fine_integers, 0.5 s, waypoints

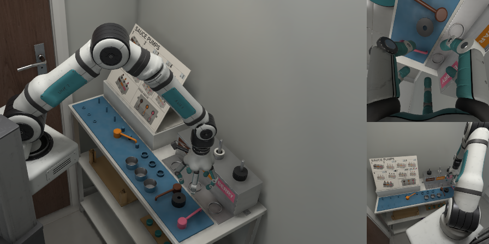R 421 -406 154, 0 0 -100, 67 -74 0, 82, tips 0 -49 147, 47 -15 146, 29 40 147, -29 39 147, -47 -15 146. Base. Camera -564 -906 1330, 66 39 -64, 57 -82 9
42089,-40575,15391,-29269,-11360,-22,8215,0,-4897,14658,4723,-1543,14633,2897,4009,14651,-2881,3939,14679,-4661,-1505,14629,0,0,0

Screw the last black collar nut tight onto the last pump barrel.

39797,-36846,6979,-25258,-18671,-29,8198,0,-4840,14654,4776,-1554,14669,2927,4045,14641,-2815,3956,14673,-4743,-1485,14623,-5,19,0
